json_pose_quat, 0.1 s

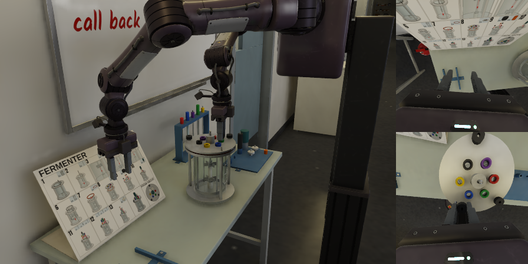R 334 14 272, 0 -1 -100, 11 -99 1, 22. L 537 349 239, 0 0 -100, -29 -96 0, 44. Base. Camera -51 1050 691, 39 -85 -34, -91 -41 -2
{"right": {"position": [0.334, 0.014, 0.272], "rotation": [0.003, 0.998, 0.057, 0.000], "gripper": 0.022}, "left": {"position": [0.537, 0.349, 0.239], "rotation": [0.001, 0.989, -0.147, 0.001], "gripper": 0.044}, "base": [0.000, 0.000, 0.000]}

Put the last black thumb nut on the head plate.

{"right": {"position": [0.326, 0.033, 0.263], "rotation": [0.000, 0.996, 0.092, 0.002], "gripper": 0.000}, "left": {"position": [0.537, 0.350, 0.239]}}
